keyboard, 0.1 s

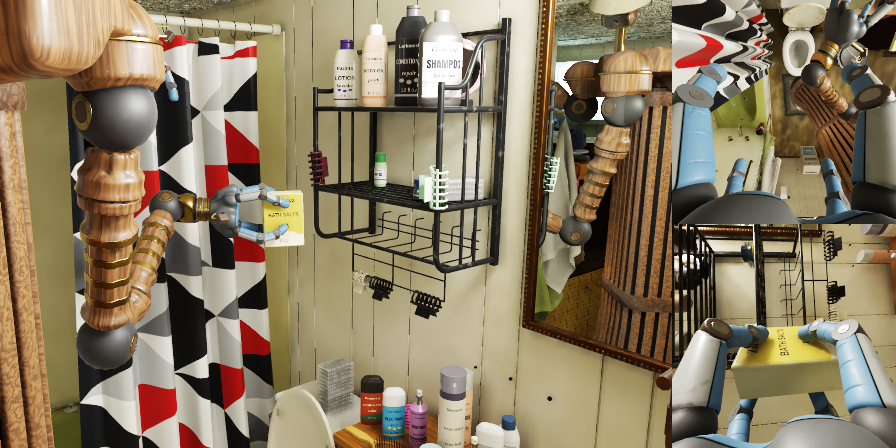R -138 271 1472, 99 9 15, -17 70 69, 65, tips 0 -43 178, 42 -2 177, -2 42 177, -42 3 177. L -504 -25 1489, 0 100 0, 99 0 -13, 195, tips 0 110 179, 110 0 179, 0 -110 179, -110 0 179. Camera 1701, 0 20 98, 100 0 0

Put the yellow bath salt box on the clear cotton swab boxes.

R> a4 f21 w10 q1 x15
